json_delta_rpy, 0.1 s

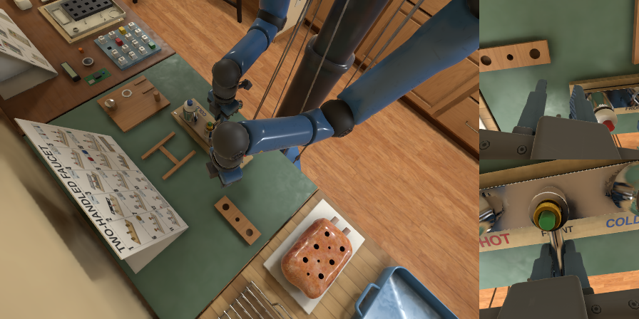R 281 -203 955, 0 0 -100, -23 -97 0, 17. L 489 -72 1037, 0 0 -100, -55 -83 0, 32. Base. Camera 715 16 1702, -41 -10 -91, -51 85 13

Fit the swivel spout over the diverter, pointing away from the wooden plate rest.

{"right": {"grip": 0.42}}
